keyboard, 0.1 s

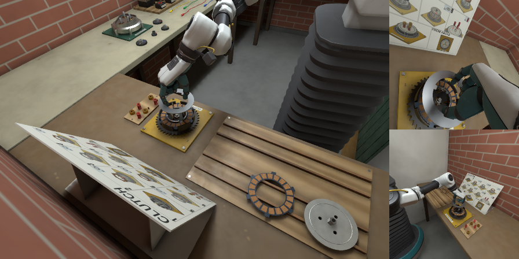R -90 438 509, 0 100 1, -93 0 -37, 28, tips 16 14 126, 21 78 126, 6 35 76, -9 33 67, -20 32 66. Base. Camera 558, -4 76 65, 100 6 0

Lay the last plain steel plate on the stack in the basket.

> f1 w1 z31
